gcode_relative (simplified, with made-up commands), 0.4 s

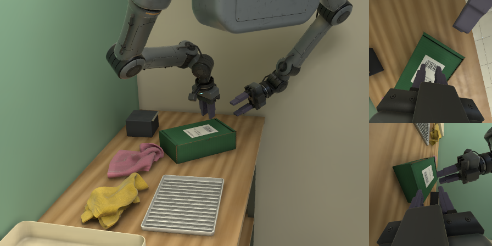R 365 -190 138, 1 94 -34, 0 34 94, 40. L 370 -67 140, 19 -20 -96, -94 -33 -12, 26. Base. Camera -1026 727 778, 83 -41 -39, -46 -89 -3

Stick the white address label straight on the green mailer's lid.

T2 G91 G1 X-2.9 Y3.8 Z37.9 A0.0 B0.0 C0.0 S50.9
